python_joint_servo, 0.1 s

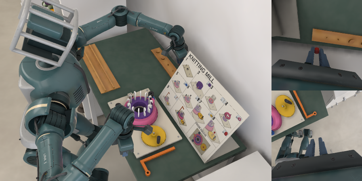R joints 139 76 -115 128 -66 102 40, 312 -307 220, 0 0 -100, 20 -98 0, 14. L joints 97 37 -100 69 -92 79 -131, 616 277 105, 20 6 -98, -29 96 0, 17. Torso joints 319. Base. Camera 334 -840 1143, 3 67 -74, 100 -4 0
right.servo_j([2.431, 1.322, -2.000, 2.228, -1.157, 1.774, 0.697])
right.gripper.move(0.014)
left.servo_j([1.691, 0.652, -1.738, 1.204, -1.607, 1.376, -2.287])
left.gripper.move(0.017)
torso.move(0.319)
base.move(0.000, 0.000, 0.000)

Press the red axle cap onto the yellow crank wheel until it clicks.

right.servo_j([2.431, 1.323, -2.000, 2.227, -1.157, 1.774, 0.696])
left.servo_j([1.775, 0.636, -1.704, 1.171, -1.566, 1.486, -2.326])
left.gripper.move(0.000)
